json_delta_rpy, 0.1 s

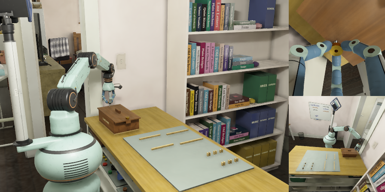R 514 -422 938, 0 0 -100, -39 92 0, 19, tips 0 -18 146, 15 8 146, -15 8 146. Base. Camera -1493 242 1586, 87 -41 -28, -43 -90 -1

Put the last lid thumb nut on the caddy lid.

{"arm": {"position": {"x": -0.1, "y": 0.0, "z": -1.3}, "grip": 0.03}}
